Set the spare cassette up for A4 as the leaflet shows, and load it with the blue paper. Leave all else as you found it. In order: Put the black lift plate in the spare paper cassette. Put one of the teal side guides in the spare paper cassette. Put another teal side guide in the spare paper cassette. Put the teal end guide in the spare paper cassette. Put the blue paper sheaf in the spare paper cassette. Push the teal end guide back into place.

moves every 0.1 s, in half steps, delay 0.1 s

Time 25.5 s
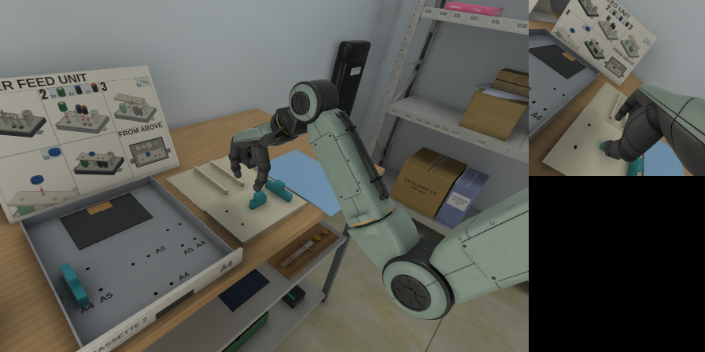C533 R504604397499600500429499570030t519522649i520590650m508552590r487548579e575595324

R578508569
R570514563500500500500
R545520542
R521522521
R507514507
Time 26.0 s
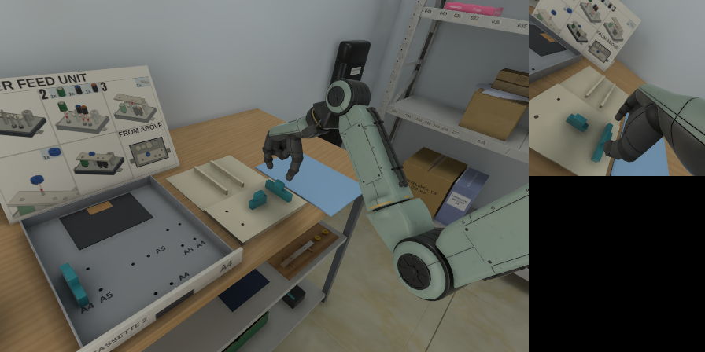C533 R523608414499600500428500570030t519522649i520590650m508552590r487548579e582594330

hold
hold
R501508499t500504500i500497500
R501516499t500505500i500495500
R501526499501500499500t500505500i500495500
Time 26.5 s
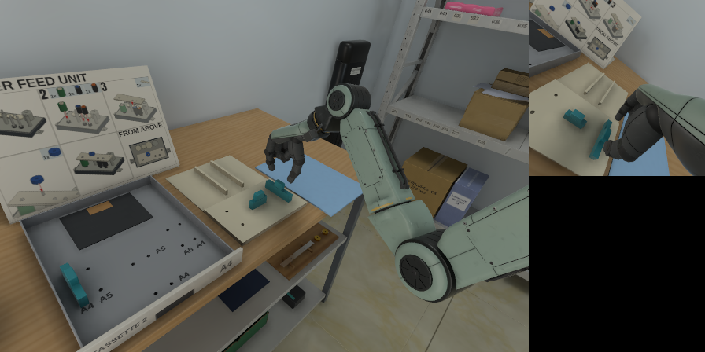C533 R524610415499600500429500570029t519523649i520589650m508552590r487548579e582594329

R500532500t500504500i500495500
R500528500t500504500i500495500
R500518500t500504500i500495500
R500510500t500504500i500495500
Rt500504500i501495500
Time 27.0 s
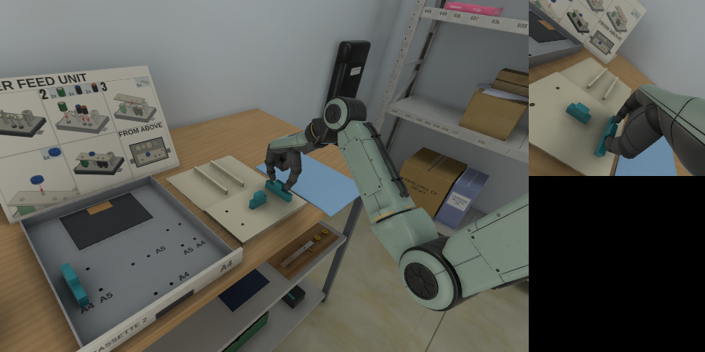C533 R524617415500600501429500570018t520530649i520582650m508552590r487548579e584596327

Rt500504500i501495500
Rt500504500i501495500
Rt500502499i500497499
Rt500505498i500494498m500500498r500500499
Rt501509497i501491497m500499496r500500496
Rt501510498i501491498
